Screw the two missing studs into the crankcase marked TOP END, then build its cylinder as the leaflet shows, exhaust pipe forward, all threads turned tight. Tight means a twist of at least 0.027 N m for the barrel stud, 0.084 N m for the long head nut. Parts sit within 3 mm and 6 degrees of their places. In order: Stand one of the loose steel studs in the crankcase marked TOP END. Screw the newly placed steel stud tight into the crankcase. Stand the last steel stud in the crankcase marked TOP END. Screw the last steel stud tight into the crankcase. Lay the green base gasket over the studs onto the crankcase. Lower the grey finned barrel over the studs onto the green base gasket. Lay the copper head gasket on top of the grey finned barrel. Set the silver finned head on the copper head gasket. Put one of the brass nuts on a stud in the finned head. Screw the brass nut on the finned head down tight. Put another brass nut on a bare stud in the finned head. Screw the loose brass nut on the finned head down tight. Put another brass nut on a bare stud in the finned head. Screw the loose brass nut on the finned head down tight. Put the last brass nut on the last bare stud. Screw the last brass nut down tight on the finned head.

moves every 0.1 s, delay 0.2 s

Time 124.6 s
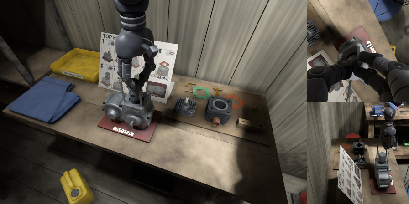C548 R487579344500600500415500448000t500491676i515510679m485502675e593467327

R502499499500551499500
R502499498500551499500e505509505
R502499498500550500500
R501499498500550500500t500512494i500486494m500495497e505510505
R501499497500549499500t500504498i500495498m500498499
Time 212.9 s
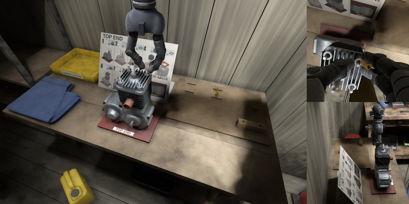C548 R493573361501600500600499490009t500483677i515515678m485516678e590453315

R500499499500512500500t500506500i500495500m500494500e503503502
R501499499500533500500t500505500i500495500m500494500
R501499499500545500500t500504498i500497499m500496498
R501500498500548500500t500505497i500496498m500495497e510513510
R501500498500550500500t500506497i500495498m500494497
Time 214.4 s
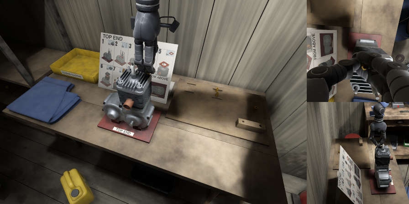C548 R495574358500600501465501406000t500493676i515507678m485508678e597464322

Rt500495500i500505500m500504500
R499499499t500489501i500512501m500511500
Ri500513501m500512500
R498498499500495499500t500492500i500513500m500512499
R498498500500480499500i500509500e496494496
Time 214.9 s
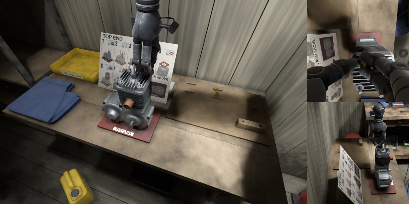C548 R495574358500600500458500409008t500485676i515515678m485516678e597462321

R498499501500465500500m500504500
R499499502500455500500e496490493
R499499503500451500500i500501500m500499500
R498499502501450500500i500499500m500498500
R497499501501450500500i500498500m500496500e493489491
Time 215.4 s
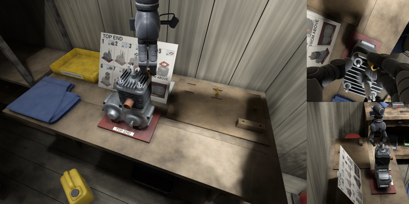C548 R495574359501600500509500400024t500479676i515525678m485526678e595458318

R497499501500450500500t500504500i500496500
R496498501500449500500i500496500m500496500
R496499501500450500500i500496500m500495500e490489491
R496499501501448500500t500504500i500496500m500495500e488486489
R495499499501450500500t500504500i500496500m500495500e489488490
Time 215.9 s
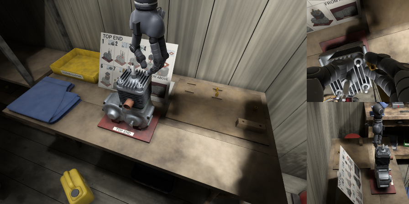C548 R494574361501600500584499446017t500482676i515521678m485522678e590452314

R496498499501461500500i500496500m500495500e493492493
R497499499500477500500t500504500i500496500m500495500e496496497
R499499500500504500500t500504500i500496500m500495500
R501499499500528500500i500496501m500495500
R502499499500544500500t500504501i500496501m500494500
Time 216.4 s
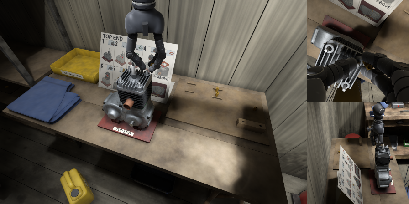C548 R493574361501600500600499508005t500487676i515515678m485516678e585446309

R502499498500550500500t500503500i500495500m500494499e512514511
R501499498500552500500t500502500i500494499m500494499
R501500497500551500500t500503499i500497499m500497499e510513510
R501500497500550500500t500508497i500494498m500494498
R501500496499551500500t500513494i500491496m500491496
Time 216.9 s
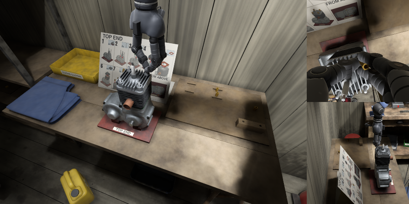C548 R494573360500600500574500433000t500492676i515508678m485509678e590452314

R500499496499550500500t500514493i500489495m500489495e508513510
R500499497500551500500t500514493m500489495e506511508
R499499496500550499500t500509495i500493497m500490496
R498500497500541500500t500503498i500497499m500496498
R498500499500527500500t500499500i500501500m500501500
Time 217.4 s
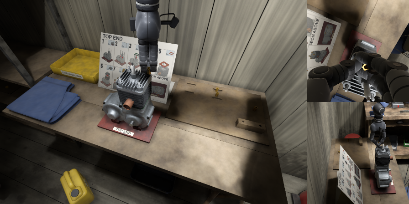C548 R495574359500600500492500400000t500497674i515505676m485507677e595458318

R499499500500501500500t500497500i500502500m500503500e499499500
R499499501500476499500t500496500i500504500m500503500e496493495
R498499501500459499500t500495500i500505500m500504500
R498499502500453500500t500487501i500512501m500512500e494491493
R498498503500450500500t500487501i500513501m500513500
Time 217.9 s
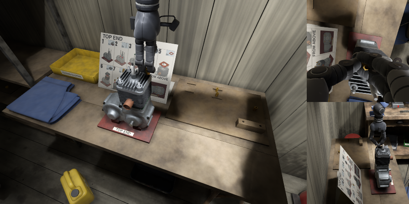C548 R495574359501600500484500401000t500494674i515507676m485510677e596459320

R498499502501450500500t500489501i500513501m500513500
R496499501501449500500t500502501i500500501m500500501e493489492
R496499501500449500500t500502501i500497501m500497501e491487491
R496498501500450500500t500503501i500496501m500496501e490488491
R496499500501449500500t500504501i500495500m500494500e491489491
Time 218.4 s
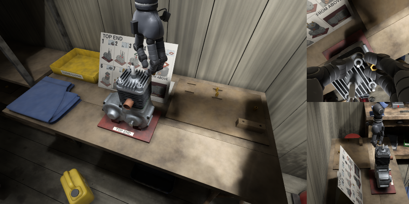C548 R495574360501600500567500426016t500483676i515520678m485522678e592454315

R495498500501448500500i500494499m500494499e491489491
R496498499500456500500t500505500i500494500m500494500e491490492
R497499499500470500500t500506500i500495500m500494500
R498500499500493500500i500496500m500495500
R500499500500519500500i500495500m500494500
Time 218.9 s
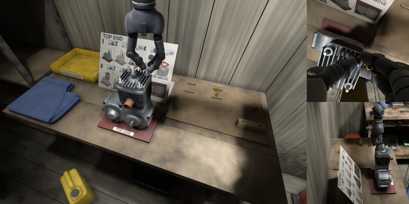C548 R493574361501600500600499502002t500488677i515512678m485514678e586447310

R502499500500539500500t500502499i500499500m500498499
R502499499500548500500t500505497i500496498m500495498e512513511
R502500498500551500500t500507496i500495497m500494497
R501499497500551500500t500514493i500488495m500488495e510513510
R501500496500551500500t500509496i500493497m500492497
